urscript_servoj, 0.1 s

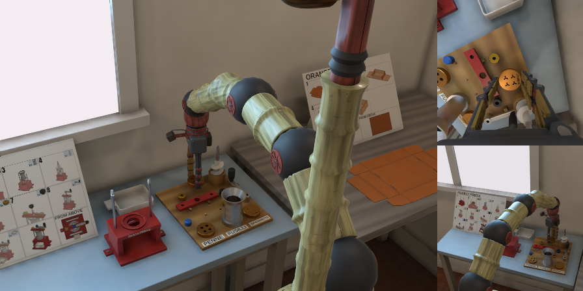R joints 20 53 25 45 0 57 100, 761 -271 64, -1 0 -100, 86 -51 -1, 55. Torso joints 270. Camera -304 641 1118, 61 -57 -55, -67 -74 3
servoj([0.3552, 0.9270, 0.4350, 0.7929, -0.0041, 0.9891, 1.7498])
rq_move(149)
set_torso([0.270])

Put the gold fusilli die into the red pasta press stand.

servoj([0.3443, 0.8344, 0.4322, 0.8446, -0.0022, 1.0308, 1.4540])
rq_move(168)
